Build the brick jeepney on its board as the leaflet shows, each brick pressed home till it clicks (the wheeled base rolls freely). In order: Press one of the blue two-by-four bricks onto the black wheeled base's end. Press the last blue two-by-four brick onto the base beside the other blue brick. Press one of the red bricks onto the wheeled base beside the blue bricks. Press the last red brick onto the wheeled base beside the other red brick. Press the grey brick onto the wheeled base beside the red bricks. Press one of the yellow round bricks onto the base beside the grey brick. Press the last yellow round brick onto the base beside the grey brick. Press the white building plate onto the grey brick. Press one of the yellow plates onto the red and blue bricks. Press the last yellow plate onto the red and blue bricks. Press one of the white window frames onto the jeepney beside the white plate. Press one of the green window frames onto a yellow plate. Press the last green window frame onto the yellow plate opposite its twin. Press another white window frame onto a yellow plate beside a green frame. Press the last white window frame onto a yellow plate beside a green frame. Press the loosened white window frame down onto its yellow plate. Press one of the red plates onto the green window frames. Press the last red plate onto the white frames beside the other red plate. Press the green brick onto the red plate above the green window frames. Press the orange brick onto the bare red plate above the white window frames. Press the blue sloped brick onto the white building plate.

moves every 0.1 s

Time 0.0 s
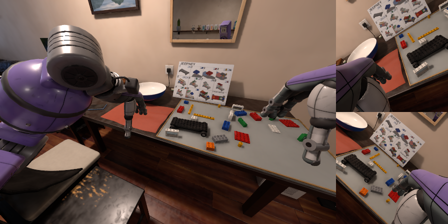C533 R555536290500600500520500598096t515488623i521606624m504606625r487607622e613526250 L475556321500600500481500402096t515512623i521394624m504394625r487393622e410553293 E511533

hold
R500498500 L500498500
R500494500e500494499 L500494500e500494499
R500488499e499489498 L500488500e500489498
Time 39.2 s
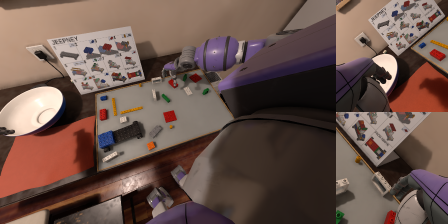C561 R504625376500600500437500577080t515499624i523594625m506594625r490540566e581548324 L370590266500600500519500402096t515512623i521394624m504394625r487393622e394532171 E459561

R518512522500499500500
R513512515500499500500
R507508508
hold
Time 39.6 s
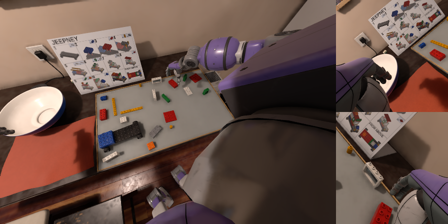C561 R509629381500600500436500577080t515499624i523594625m506594625r490540566e581549324 L370590266500600500519500402096t515512623i521394624m504394625r487393622e394532171 E459561

hold
hold
hold
R500504500
R500508500
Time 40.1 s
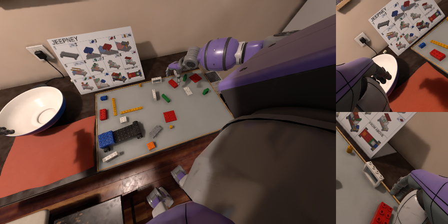C561 R509630381500600500436500577080t515499624i523594625m506594625r490540566e580549324 L370590266500600500519500402096t515512623i521394624m504394625r487393622e394532171 E459561

R500513499
R500515500
R500515500
R500513500
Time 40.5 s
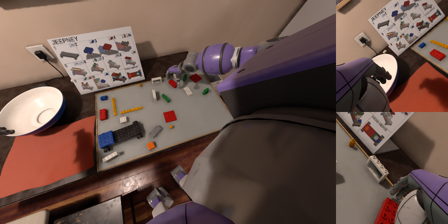C561 R509636381500600500436500577080t515499624i523594625m506594625r490540566e579552324 L370590266500600500519500402096t515512623i521394624m504394625r487393622e394532171 E459561

R501510500
R500508500
hold
hold
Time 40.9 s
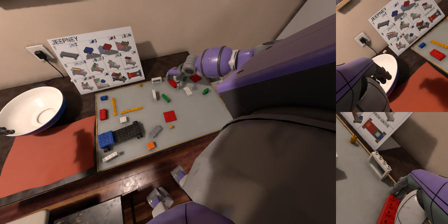C561 R509639381500600500436500577080t515499624i523594625m506594625r490540566e577554324 L370590266500600500519500402096t515512623i521394624m504394625r487393622e394532171 E459561

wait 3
Rt500507500i500494500m500494500
hold
Rt500506500i500494500
Rt500506500i500494500m501495500
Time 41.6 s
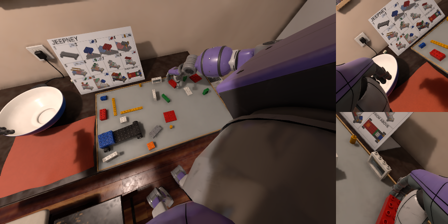C561 R509639381500600500436500577068t515506624i523588625m506588625r490540566e577554324 L370590266500600500519500402096t515512623i521394624m504394625r487393622e394532171 E459561

Rt500506500i500494500m501495500
Ri500495500m500495500
Rt500501500i500499500m500500501
Rt500518499i500492500m500493499r500500499
Rt502535494i499483499m499485497r500500497
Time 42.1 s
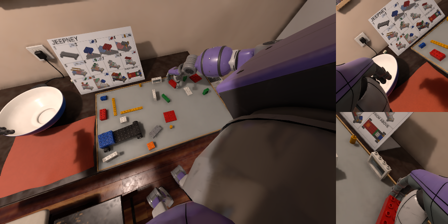C561 R509639381500600500436500577060t515509624i524584625m507585625r490541565e577554324 L370590266500600500519500402096t515512623i521394624m504394625r487393622e394532171 E459561

Rt504547487i498476496m499478494
R500497500t504545487r500500497
R500492500t504546486i498474496m500476494r500500497
R500485500
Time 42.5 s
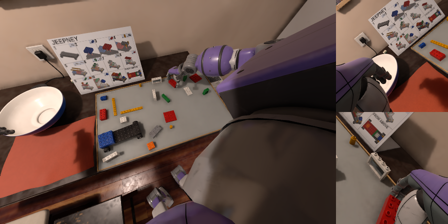C561 R509637381500600500436500577057t515512625i523583625m506584625r490541561e578553324 L370590266500600500519500402096t515512623i521394624m504394625r487393622e394532171 E459561

R500480500r500501497
R500483500
R500491500
Ri498475495r500501497
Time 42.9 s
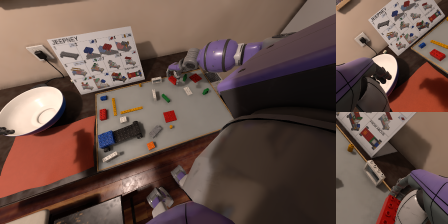C561 R509631381500600500436500577057t515511625i524583626m507584625r490542559e580550324 L370590266500600500519500402096t515512623i521394624m504394625r487393622e394532171 E459561

hold
hold
R492494490e501495501
R484487480500501500500
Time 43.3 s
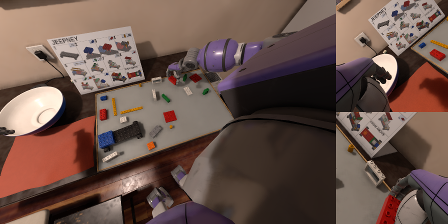C561 R508630379500600500436500577057t515511625i524583625m507583625r490542556e580549324 L370590266500600500519500402096t515512623i521394624m504394625r487393622e394532171 E459561

R476487470500503500500
R471491462500504500500
R468494459500504500500t505547485r500501500
R469495460500504500500
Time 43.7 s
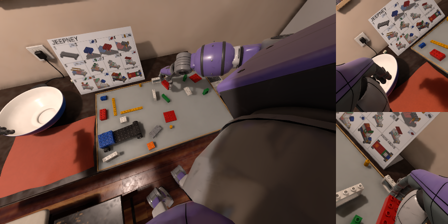C561 R496625365500600500440500580057t515511625i524583625m507583625r490543556e579551324 L370590266500600500519500402096t515512623i521394624m504394625r487393622e394532171 E459561

R469497459499504501500
R468498459499503501500
R468499459499503500500e476523502
R468499459500504500500e472524501
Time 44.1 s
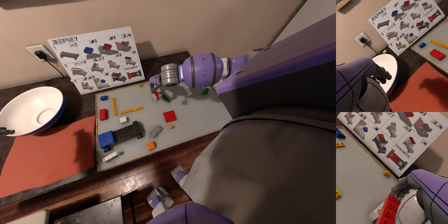C561 R483624348499600499444500583057t515511625i524583625m507583625r490543556e572560324 L370590266500600500519500402096t515512623i521394624m504394625r487393622e394532171 E459561

R468499458500504500500e469526498
R468498459500504500500e466527496
R468499458499503500500
R469499460499503500500
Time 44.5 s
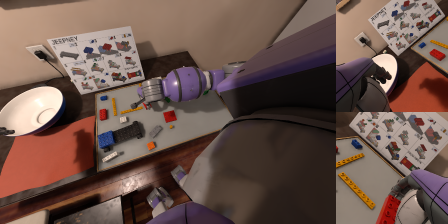C561 R469623330498600499449500586057t515511625i524583625m507583625r490543556e558572323 L370590266500600500519500402096t515512623i521394624m504394625r487393622e394532171 E459561

R468499459500504500500
R467500458500504500500e455524485
R468501459500503500500e456520484
R469501460500503500500e456518481
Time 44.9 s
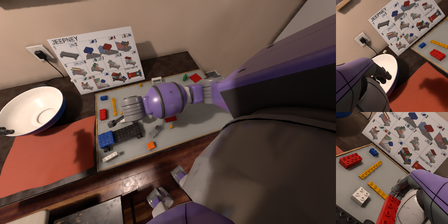C561 R456623312498600499454500589057t515511625i524583625m507583625r490543556e540582317 L370590266500600500519500402096t515512623i521394624m504394625r487393622e394532171 E459561

R469502460500504500500e457516478
R470503462500504501500t506546485m498477494e460513476
R475505468500503501500e468510478
R481506474500502500500e475507481
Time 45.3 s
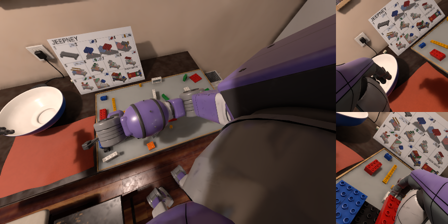C561 R444625296497600499459500591057t517511625i524583625m506583625r490543556e523588307 L370590266500600500519500402096t515512623i521394624m504394625r487393622e394532171 E459561

R486508482e483505486
R491509488500501500500e490504490
R495507493
Rt502546485m500478494
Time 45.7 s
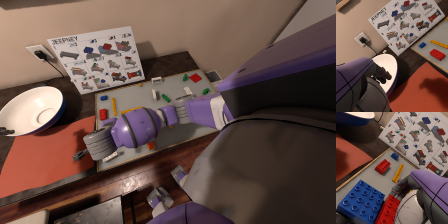C561 R439628291498600500461500592057t518511625i523583625m506583625r490543556e517589302 L370590266500600500519500402096t515512623i521394624m504394625r487393622e394532171 E459561

R500500500
hold
hold
hold
R498501500499498500500t501546485
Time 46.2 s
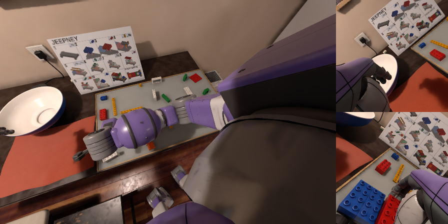C561 R439628291497600499461500592057t518511625i523583625m506583625r490543556e517589302 L370590266500600500519500402096t515512623i521394624m504394625r487393622e394532171 E459561

R497502500499496500500
R498502500
R499502500
R500502500
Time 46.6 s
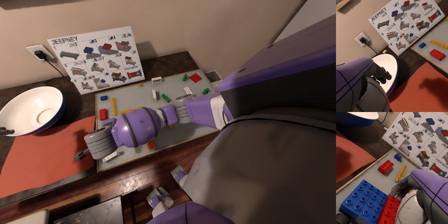C561 R438629291498600498457500591057t515511624i523583625m506583625r490543556e518589302 L370590266500600500519500402096t515512623i521394624m504394625r487393622e394532171 E459561

hold
hold
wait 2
R499500500500501500500
R499501500500502499500
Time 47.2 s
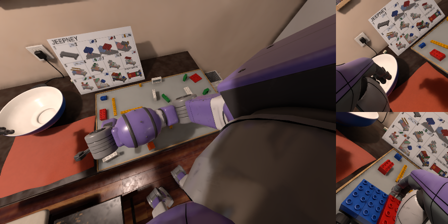C561 R438629291498600498458500591057t515511624i523583625m506583625r490543556e518589302 L370590266500600500519500402096t515512623i521394624m504394625r487393622e394532171 E459561

hold
R500502500
R500502501
hold
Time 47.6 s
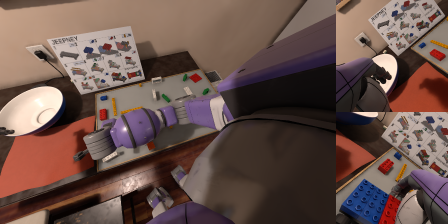C561 R438629291498600498459501591057t515511624i523583625m506583625r490543556e517589302 L370590266500600500519500402096t515512623i521394624m504394625r487393622e394532171 E459561

R500500500
R501501499
R500501500
R499501501
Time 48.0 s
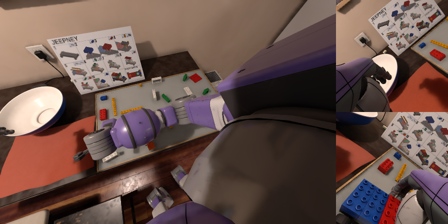C561 R438629290498600499459501591057t515511624i523583625m506583625r490543556e517589302 L370590266500600500519500402096t515512623i521394624m504394625r487393622e394532171 E459561

hold
R500503500
R501507500
R501511500
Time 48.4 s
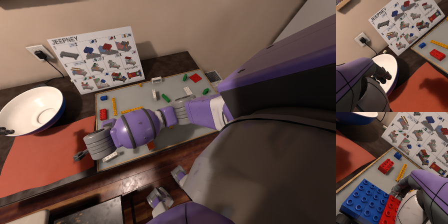C561 R438630291498600499459500591057t515511624i523583625m506583625r490543556e517590301 L370590266500600500519500402096t515512623i521394624m504394625r487393622e394532171 E459561

R501515500
R501518500
R502516500
hold
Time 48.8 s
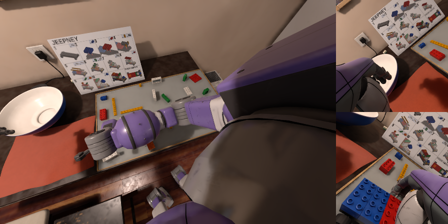C561 R437631291497600499459500591057t515510624i523582625m506582624r490543556e517590301 L370590266500600500519500402096t515512623i521394624m504394625r487393622e393532172 E459561

hold
hold
R502508500500500499500t501526496i499488499m500489498
R500501500500500500500t500501500i500500501m500499500
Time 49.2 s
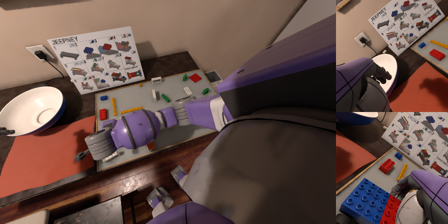C561 R437631291497600499459500591057t515510624i523582625m506582624r490543556e517590301 L370590266500600500519500402096t515512623i521394624m504394625r487393622e393532172 E459561

R499501500t500499500i500501500m500501500
R500501500t500499500i500501500m500501500
Rt500499500i500502500m500502500
Rt500499500i500503500m500502500
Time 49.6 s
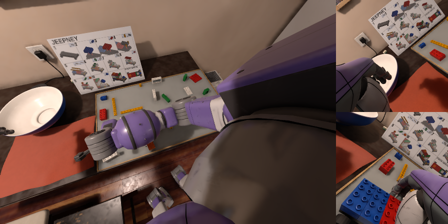C561 R437631291497600499459500591063t515506624i523584625m506584624r490543556e517590301 L370589266500600500519500402096t515512623i521394624m504394625r487393622e394532171 E459561

Rt500492500i500508500m500509501r500498504
Ri500510500m500511501r500499505
Rt500495500i500506500m500507501r500499505
Rt500500501i500501500m500501500r500499505
